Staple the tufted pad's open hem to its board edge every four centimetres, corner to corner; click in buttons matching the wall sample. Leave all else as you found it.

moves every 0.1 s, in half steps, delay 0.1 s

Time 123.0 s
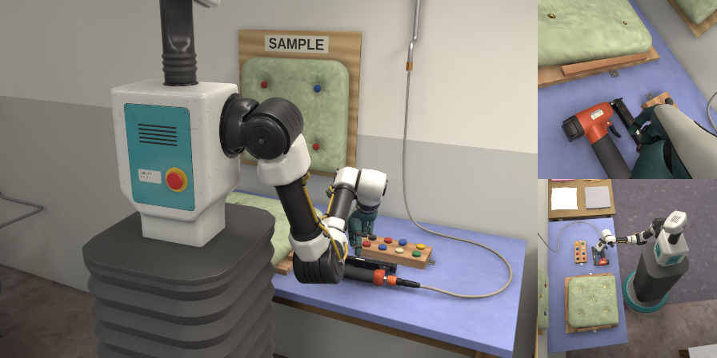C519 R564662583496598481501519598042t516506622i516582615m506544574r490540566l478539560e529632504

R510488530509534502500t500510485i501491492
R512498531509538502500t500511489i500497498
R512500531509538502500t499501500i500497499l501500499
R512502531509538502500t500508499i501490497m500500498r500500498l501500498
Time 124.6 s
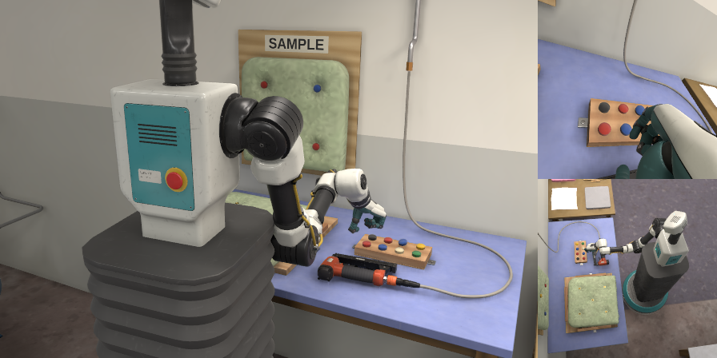C519 R575663611489598518587501548023t517520606i517573608m506544574r490540566l479539560e517629522

R508502529510538500500
R510500530509538502500
R509500532509538502500
R510500530509538502500
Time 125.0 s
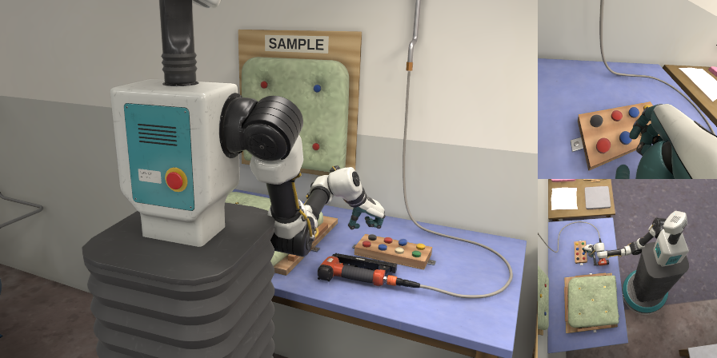C519 R577664617494596526597499523023t517520606i517573608m506544574r490540566l479539560e515626530

R507502530510538500500
R509512532510538500500
R508528529509536502500
R506554519506526502500
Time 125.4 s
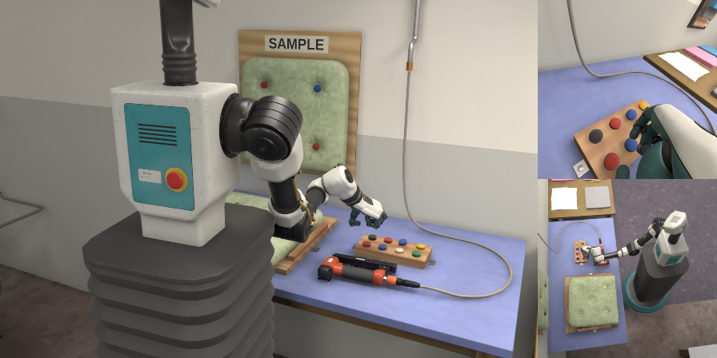C519 R580668624501595533600500497023t517520606i517573608m506544574r490540566l479539560e516620538

R503572510504514501500
R499570502
R498552499
R497534498
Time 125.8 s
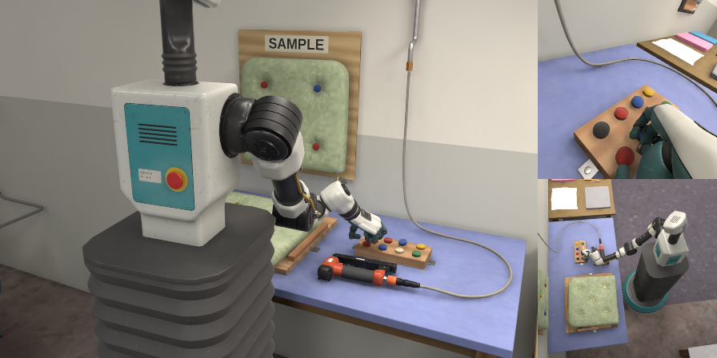C519 R581681626503594534600500491023t517520606i517573608m506544574r490540566l479539560e519617542

R497524498
R498512499
R498504499
hold
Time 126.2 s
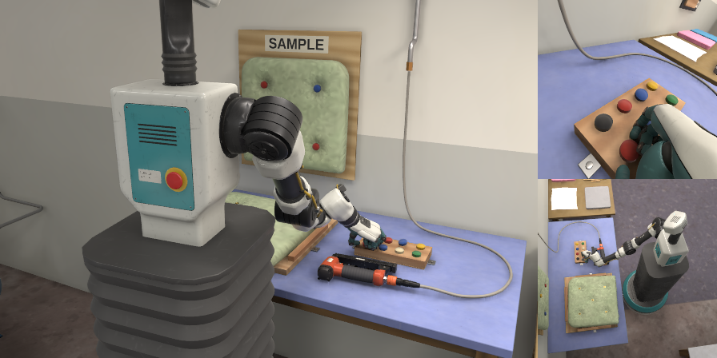C519 R580685626503594534600500491023t517520606i517573607m506544574r490540566l479539560e520615543

hold
Rt500505500i500495500
hold
hold
Rt500503500i501495500
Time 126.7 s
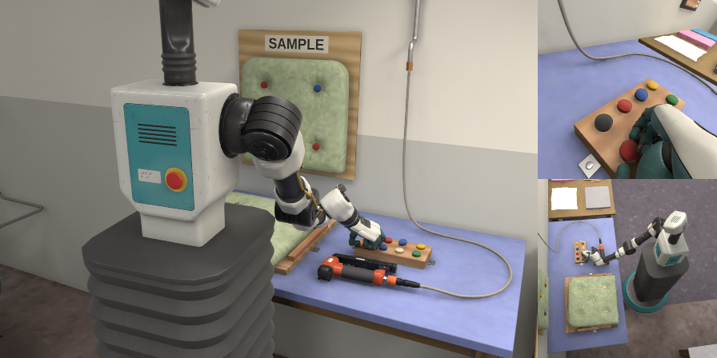C519 R580685626503594535600500491018t517524606i517569607m506544574r490540566l479539560e520615543

Ri500500501
Rt500499500
Rt499499500i500498499m500500499r500500499l500500499
Rt499501500i500497499m500500497r500500497l500500497
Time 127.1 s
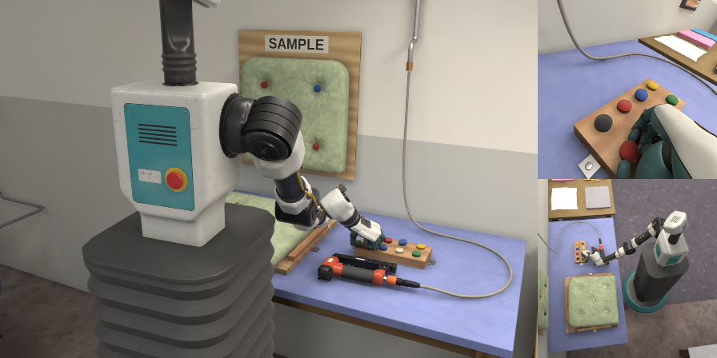C519 R581685626503594534600500491016t517525606i517567608m506544574r490540566l479539560e520615543

Rl501500497
Rt500503500i501496499m500500497r500500497
Rt500503499i501495499m500500497r500500497l501501498
Rm500500497l500500498
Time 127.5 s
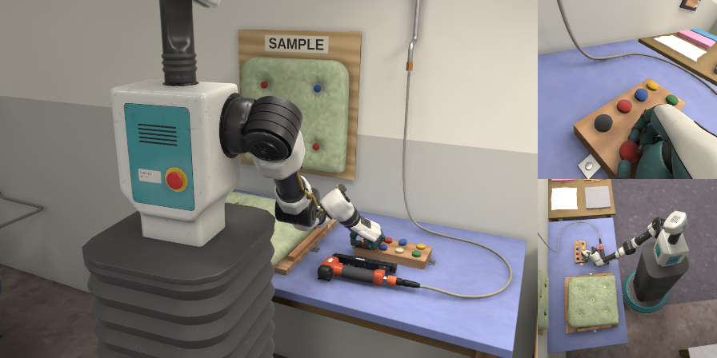C519 R581685626503594534600500491013t517527606i518565607m506544570r490540562l479540557e520615543

Rm500500497r500500497l500500498
Rt500502500m500500497r500501497l500500498
R497490498m500500497l500501498
R497478498
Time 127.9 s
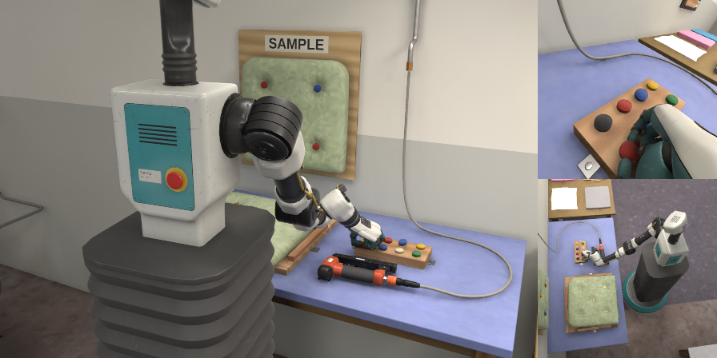C519 R581685626503594534600500491012t517528606i518565607m506544566r490541559l479540554e520616543

R496464499m500501498r500501499l500501499
R496456499t500499499i500498499m500501500
R497442498m500500501r500501501l501500500
R498426499m500499502l501499501
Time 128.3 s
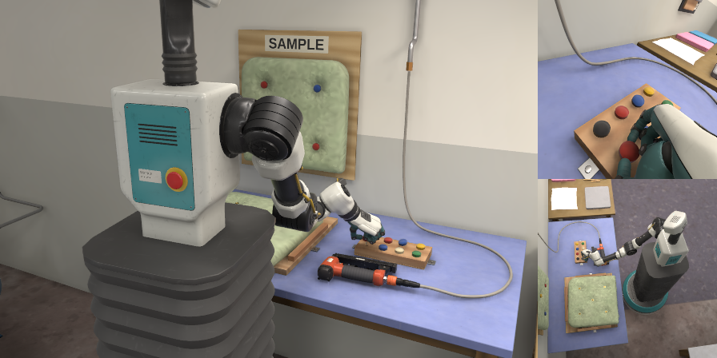C519 R580677625503594534600500491013t517527606i518565607m506545565r490541558l478541553e517618540

R498414506500494500500t500501500i500497499m500499502r500500502
R494416511498486499500
R494438518498476499500
R493464522500468500500
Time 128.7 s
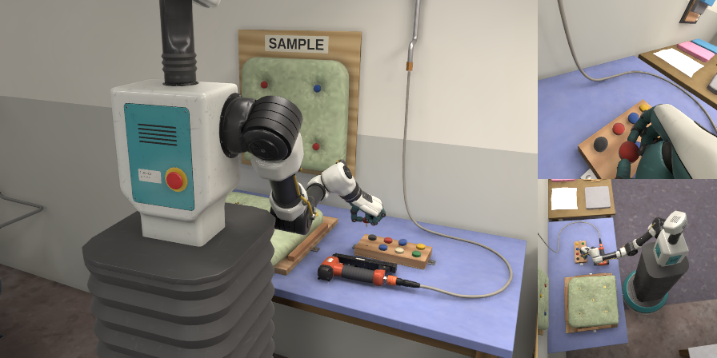C519 R580662628500594534600500500012t518527606i518565607m506544567r490541560l479540554e516619540

R494488525500464500500
R492498527501462498500
R492502527500464500500
R492502527500464500500
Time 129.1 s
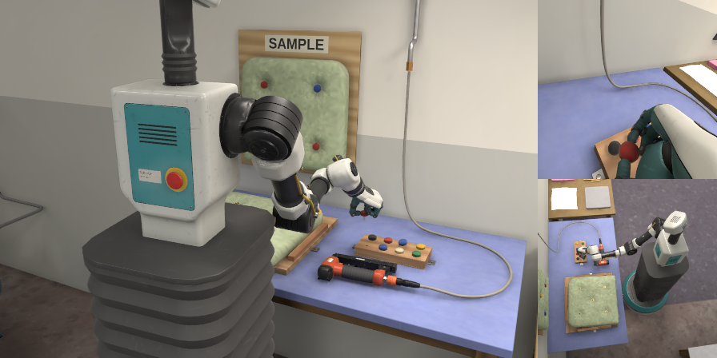C519 R578661633491594533597500526012t518527606i518565607m506544567r490541560l479540554e519618540

R492502527502464501500
R491504526503464500500
R493502520501470498500
R496500515500478500500
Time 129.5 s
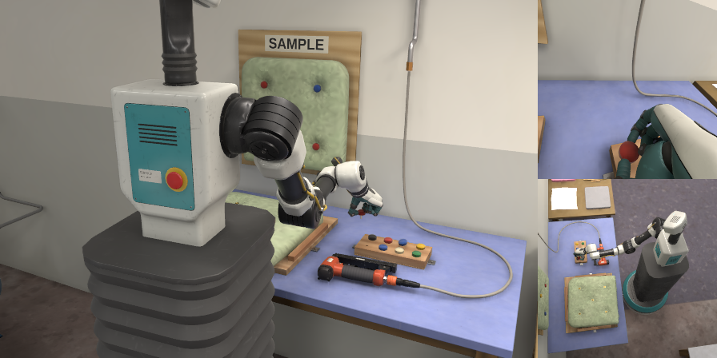C519 R577662638484594530588499548012t518527606i518565607m506544567r490541560l479540554e522615542

R497498508
R496496502500496500500
hold
hold
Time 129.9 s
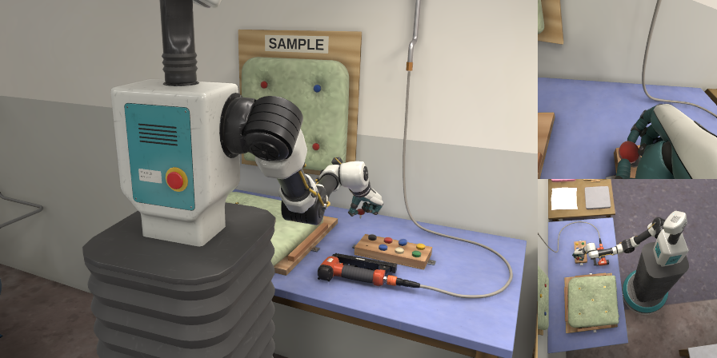C519 R577663639482594529585500553012t518527606i518565607m506544567r490541560l479540554e523614543

hold
B501501503
B502504513
B505508527
B508513542
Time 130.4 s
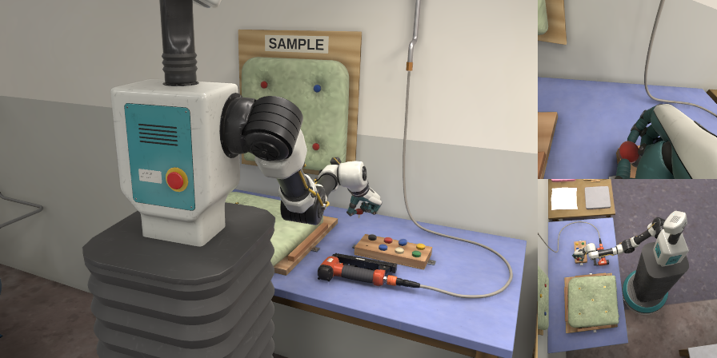C519 R573663643481594529584500555012t518527606i518565607m506544567r490541560l479540554e521614547

B511517555
B512521565
B513523571
B513524574
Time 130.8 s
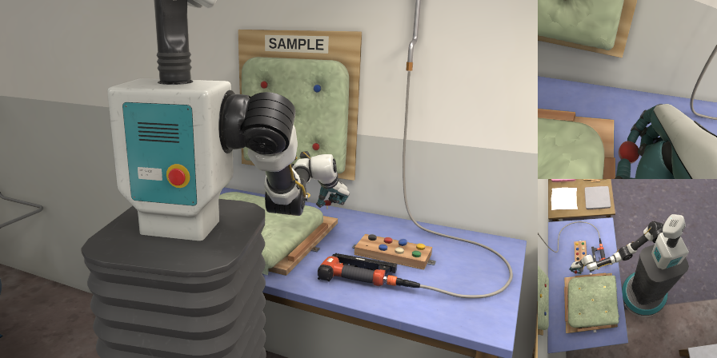C519 R542663667477594525573500568012t518527606i518565607m506544567r490541560l479540554e505614565

B512522572
B512521567
B511518559
B509515549
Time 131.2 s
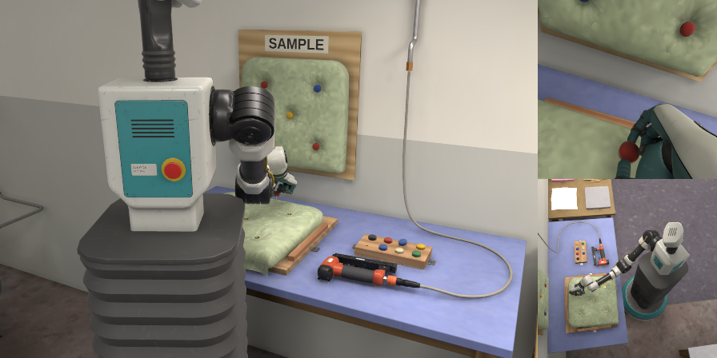C519 R499663688472594520558500582012t518527606i518565607m506544567r490541560l479540554e486615580

B506511536
B503506520
hold
R502496497502500501500
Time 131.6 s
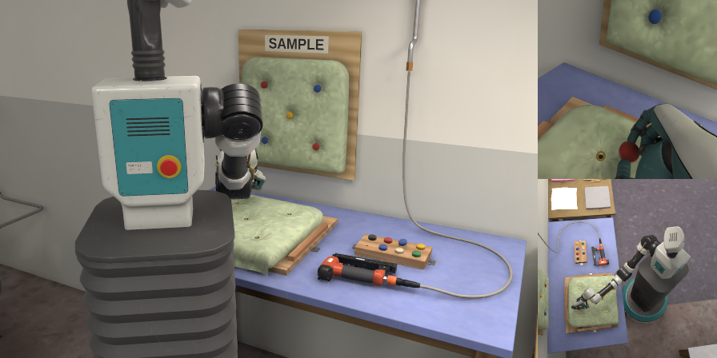C519 R479663695471594517550500587012t518527606i518564607m506544567r490541560l479540554e478615584

R502496497
hold
R494496501
hold
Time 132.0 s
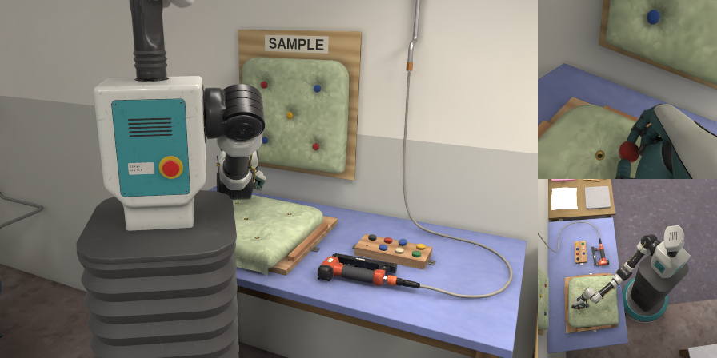C519 R481663694470594517550500587012t518527606i518564607m506544567r490541560l479540554e478614584

hold
hold
hold
hold
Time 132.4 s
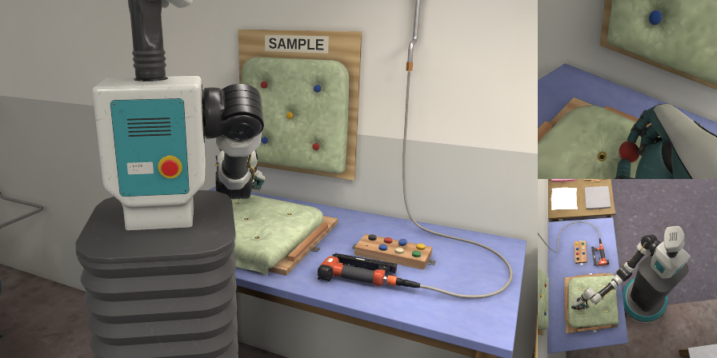C519 R480663694470594517550500587012t518527606i518564607m506544567r490541560l479540554e478614584

R490500503
R480506510
R468512516
R464518518
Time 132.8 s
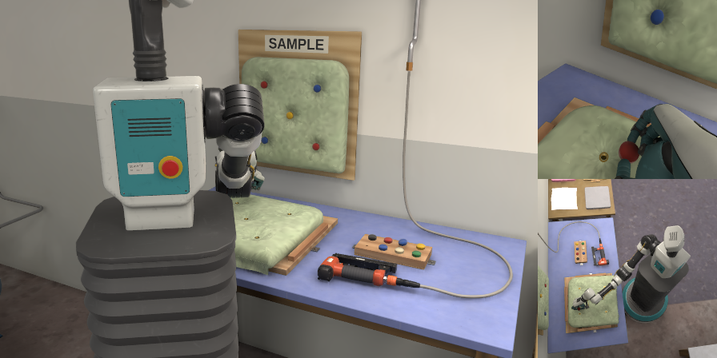C519 R478664696470594517550500587012t518527606i518564607m506544567r490541560l479540554e477612586

R471522516
R481526508t499502499m500500501l500500501
R492528501
R497528498
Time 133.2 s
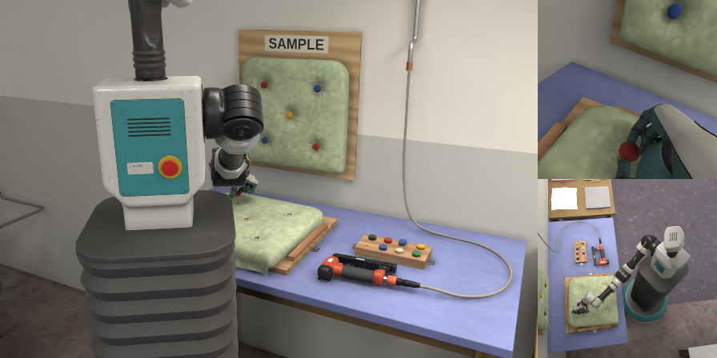C519 R473670699470594517550500587012t517527606i518565607m506544568r490541560l479540554e474606591

R498524499
R500518497
R500508497
hold
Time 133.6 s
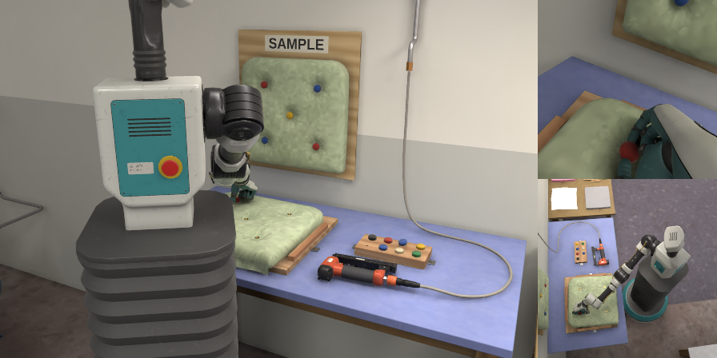C519 R473675699470594517550500587011t517528606i518565607m506544568r490541560l479540555e475602594

hold
hold
Rt499500500i500498500
Rt499500500i500499500
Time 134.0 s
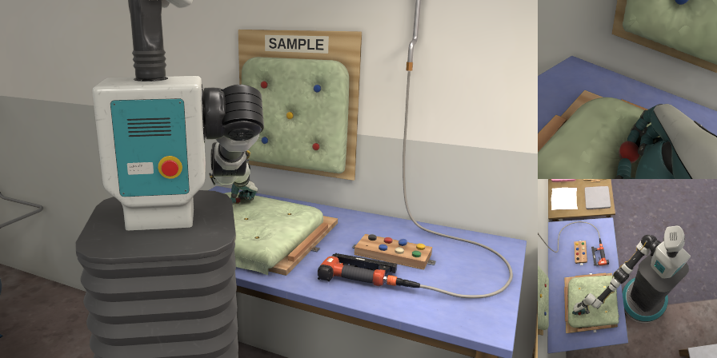C519 R473675699470594517550500587011t517528606i518565608m506544568r490541560l479540555e475601594

Rt500498500i500502500
Rt500496500i500504499
Rt499492500i499508499m500500502r500500501l500500501
Rt499491501m500500504r500499503l500500502
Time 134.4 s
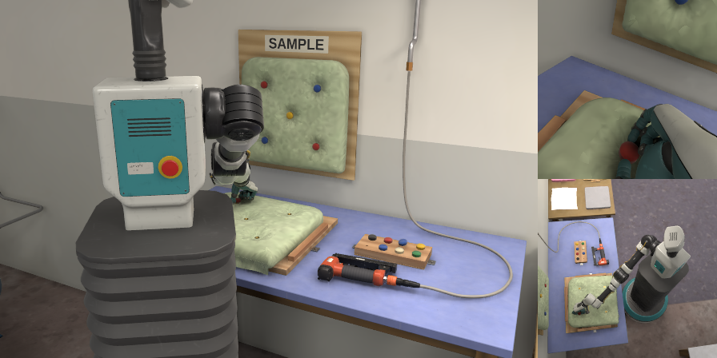C519 R473675699470594517550500587016t518525606i517569607m506544569r490541560l479540555e475601595

Rt498492501m500500504r500499504l500500503
Rt499494501m500500504r500498503l500500502
R498496493r500500503l501499503
R498486493t499501500i500498500m500500501l501499501
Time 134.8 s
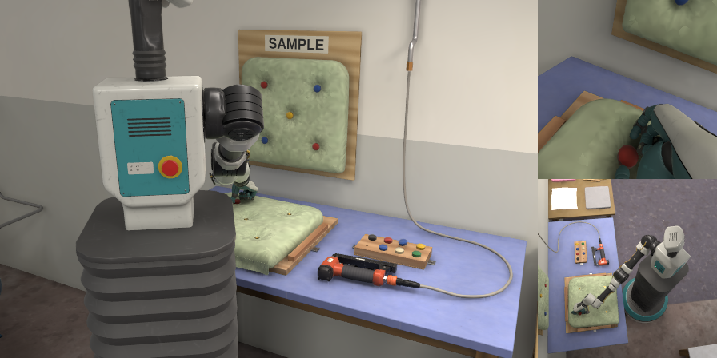C519 R473674699470594517550500587025t517519607i517573607m506543574r490540564l478540558e475602594

R492478487496498502500t500504499i501496499m500500497r500501498l501500498
R485470476491496506500
R481478468488494506500t501501500i500502501m500500501r500500501l500500501
R483494470490494507500t500499500l500500502
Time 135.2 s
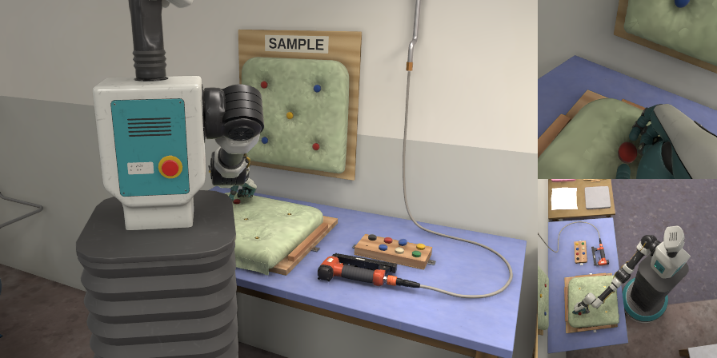C519 R471671696467594512548506588020t517522606i517570606m506543571r491541563l479540557e474608589

R487510480i499503501r499500502
R494518491496500502500r499500501l500500501
R498520496
R499526494
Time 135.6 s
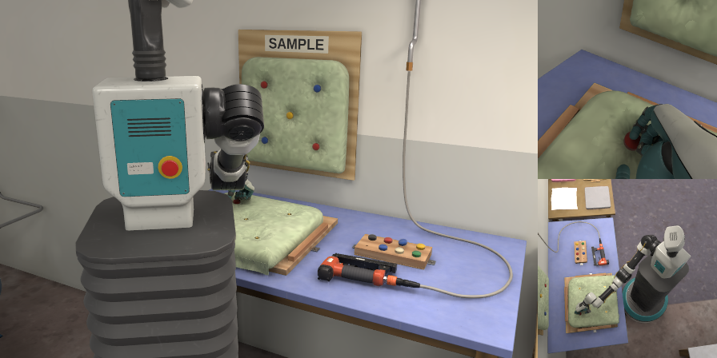C519 R469672694465593509547509588022t517521606i517571606m506544574r490540566l479539559e474608589

R500526493i499502502
R499524492i499503503
hold
Ri499504504
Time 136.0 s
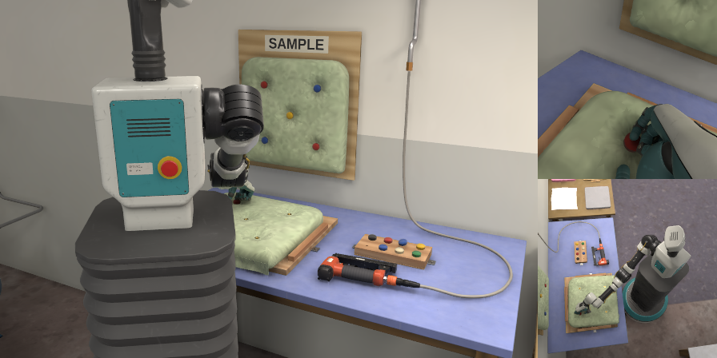C519 R469673694466593511547507588020t516521606i518569604m506544574r490540566l479539559e474607590

Ri499505504
R498520489i498506505
R497508490i498507505
R498492489i498507506
R504462488i498508506
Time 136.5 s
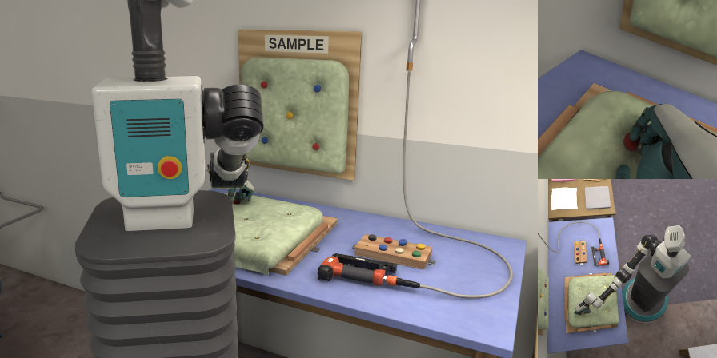C519 R469672693466593509547508588022t516521606i517572607m506544574r490540566l479539559e474609588

R519432484497504500500i498508505
R547430470500514500500i500501500
R574454448501522498500i501496497
R590482437501526498500
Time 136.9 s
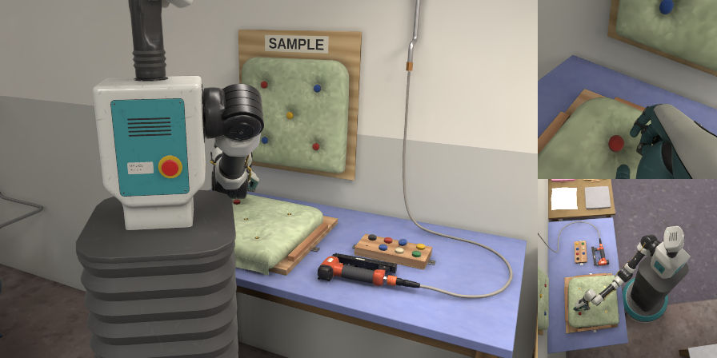C519 R478662688467594512554509584024t517521606i516576610m506544574r490540566l479539559e477617581

R597494438501526498500
R598502439500526497500
R597502438500526497500i500499500
R597500438501528498500
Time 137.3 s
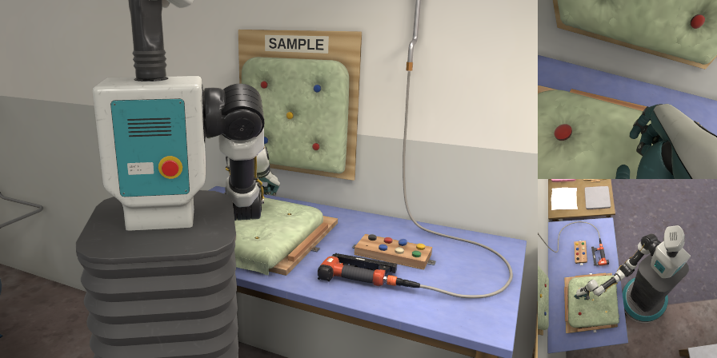C519 R498662676471594518569508572023t516521606i516574608m506544574r490540566l479539559e488626569

R594500438501528498500
R594500438500526497500
R597502438500526497500
R596500439501526496500
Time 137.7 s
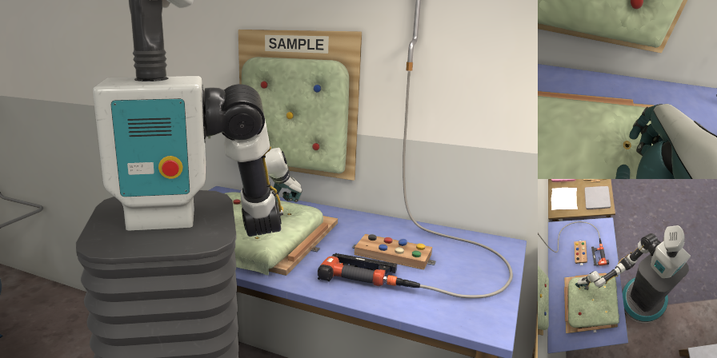C519 R518662663476594524581506558022t516521606i516573608m506544574r490540566l479539559e501630558

R597500438502528497500
R596500439501528498500
R596502439500528497500
R596500439500526497500
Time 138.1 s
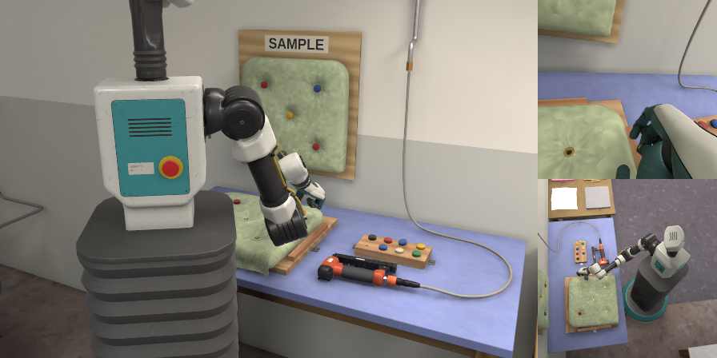C519 R539663651483594529591504541022t516521606i516573608m506544574r490540566l479539559e517630547

R594502438500526497500
R596500439501526498500
R596500439502528497500
R594500441501528496500
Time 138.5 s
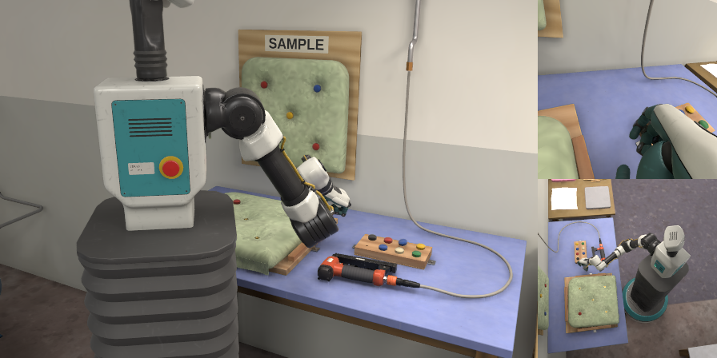C519 R559664639490594532597503523022t516521606i516573608m506544574r490540566l479539559e533623536

R594502441500528497500
R596502439500526497500
R596502439500526497500
R593510443501526498500
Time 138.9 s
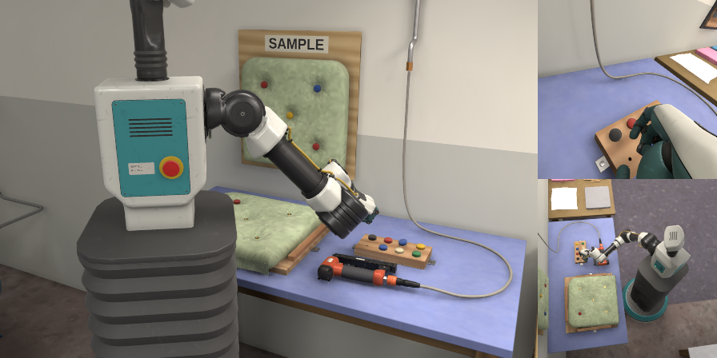C519 R579665627498594534600501504022t516521606i516573608m506544574r490540566l479539559e548611528

R583524450501524498500
R556554465500518497500
R526576482
R504574495
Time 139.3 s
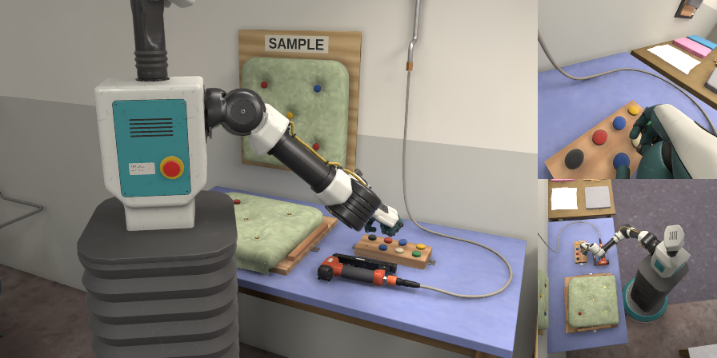C519 R592675619503594534600500492022t516521606i516573608m506544574r490540566l479539559e548612527

R497556500
R496536502
R497526500
R497512500
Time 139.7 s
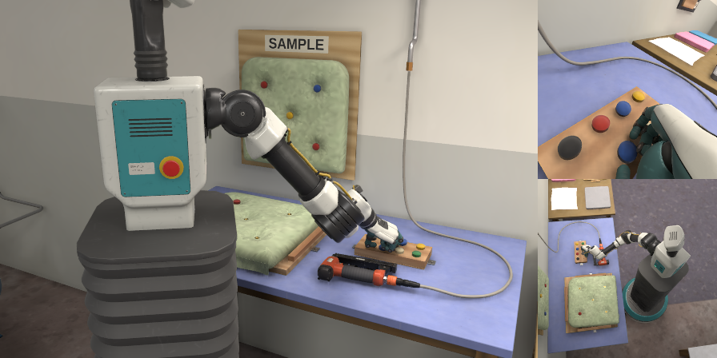C519 R592684619503594534600500492022t516521606i517573608m506544574r490540566l479539559e541618530

hold
hold
Rt500505500i500495500
hold
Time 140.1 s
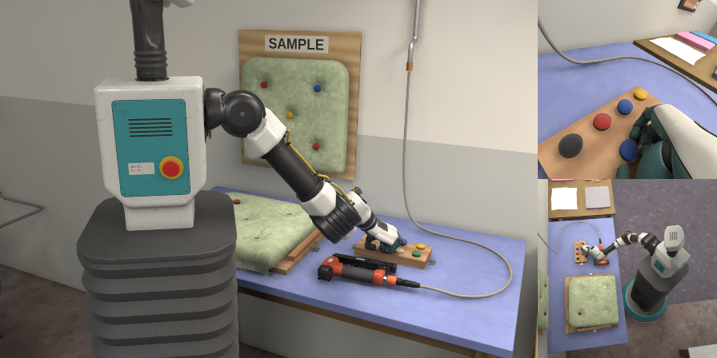C519 R592685619503594534600499492021t517521606i517572608m506544574r490540566l479539559e541618530

hold
Ri500495500
Rt500502501
Rt500498501i500499500
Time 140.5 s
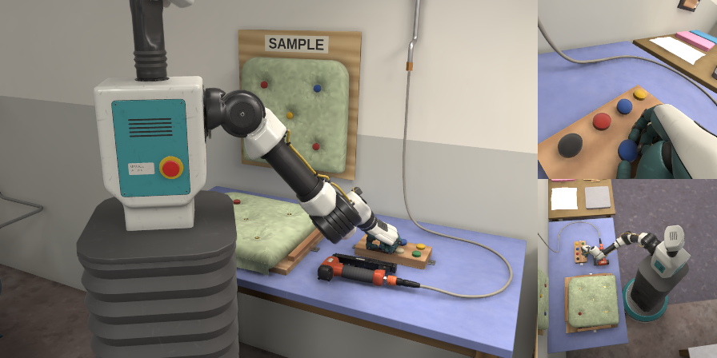C519 R592685619503594534600500492015t517526606i517567608m506544574r490540566l479539559e541618530

Rt500499500i500498499m500500499r500500499l500500499
Rt500500499i501497498m500500497r500500497l500500497
Rl501500497
Rt500503500i501496499m500500497r500500497
Rm500500497r500500497l501501498
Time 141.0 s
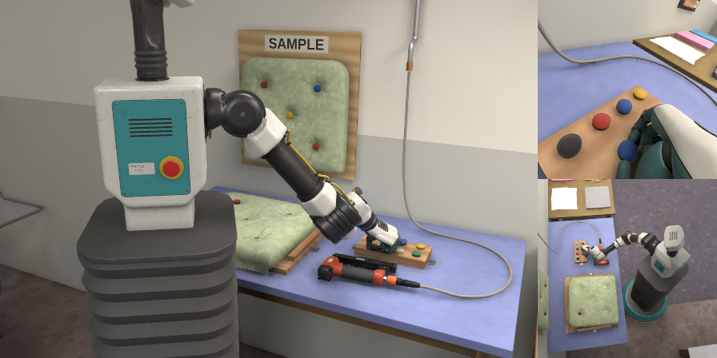C519 R592685619503594534600500492014t517525605i518566607m506544571r490540563l479539557e541618530

Rm500500497l500500498
Ri500496499m500500497r500500497l500500498
Rm500500497r500501497l500500498
R498488499m500500497
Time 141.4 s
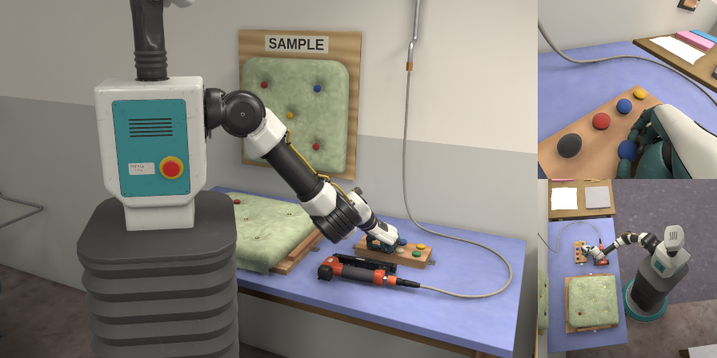C519 R592685619503594534600500492012t518527606i518565607m506544568r490540560l479540554e541618530

R498476499
R497462500m500501498r500501499l500501499
R497452500t499499500i500498500m500501500l500501500
R500434500m500500501r500501501
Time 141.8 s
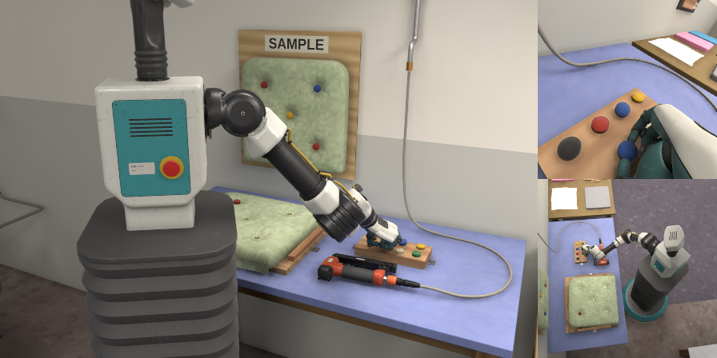C519 R592680619503594534600500492012t517527606i518565607m506544565r490541558l478540553e545614528

R496420502m500500502l501500501
R480412513500502500500t500502499i500497499m500500502r500500502
R459416524
R434444541
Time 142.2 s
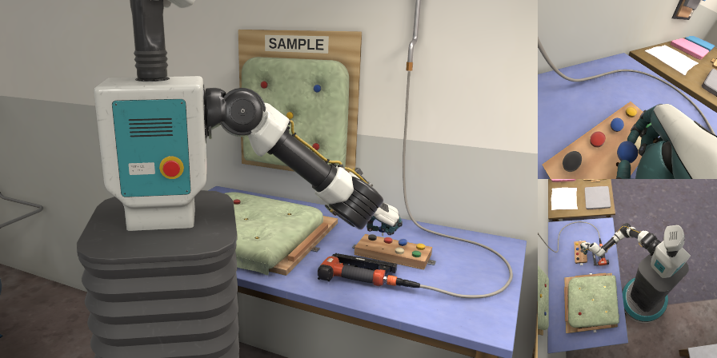C519 R590665620503594534600500491013t517527606i518564608m506544567r490542560l479541554e554605527

R416478552500502500500t500502499l500500501
R404500558500504500500t500502499i501496498
R399506561
R400506563500502500500i500497499
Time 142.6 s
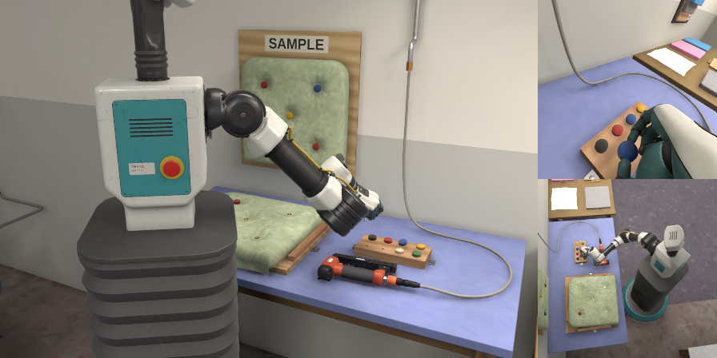C519 R573660631504594534599500489012t517528606i518564608m506544567r490542560l478541555e536621538

R403506559500504500500t500501499i500497499
R404506558
R404506558500504500500
R404506558
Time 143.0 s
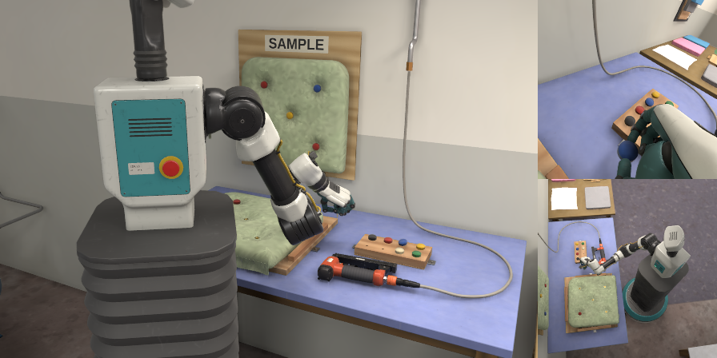C519 R554662643505594534599500487012t517528606i518564608m506544567r490542560l478541555e513629552

R405504556500504500500
R405506556
R408504556
R412504551503502500500
